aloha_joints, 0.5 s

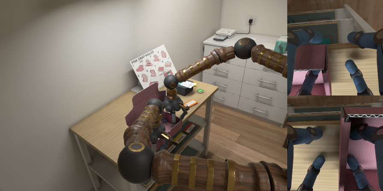R joints 24 99 -116 80 103 -68 8, 780 -132 822, 0 -4 -100, 74 68 -2, 75, tips 0 -46 179, 46 3 179, 2 49 179, -46 0 179. L joints 34 93 -104 97 85 -76 15, 722 133 830, 8 5 -100, -66 75 -2, 77, tips 0 46 179, 46 0 179, 3 -50 179, -46 0 179. Torso joints 225. Base. Camera 172 698 1683, 60 -59 -54, -74 -67 -10
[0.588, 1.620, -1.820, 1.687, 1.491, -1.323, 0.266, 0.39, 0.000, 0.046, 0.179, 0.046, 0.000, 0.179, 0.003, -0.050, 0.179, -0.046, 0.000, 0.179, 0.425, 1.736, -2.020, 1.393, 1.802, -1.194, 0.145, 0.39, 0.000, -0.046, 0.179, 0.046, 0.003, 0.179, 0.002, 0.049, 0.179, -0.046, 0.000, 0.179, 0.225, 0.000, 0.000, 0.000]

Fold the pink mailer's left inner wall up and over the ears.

[0.603, 1.632, -1.813, 1.682, 1.503, -1.349, 0.265, 0.28, 0.000, 0.046, 0.179, 0.046, 0.000, 0.179, -0.015, -0.022, 0.169, -0.046, 0.000, 0.179, 0.403, 1.727, -2.053, 1.388, 1.775, -1.200, 0.160, 0.43, 0.000, -0.045, 0.179, 0.062, -0.014, 0.183, -0.003, 0.057, 0.182, -0.046, 0.000, 0.179, 0.224, 0.000, 0.000, 0.000]
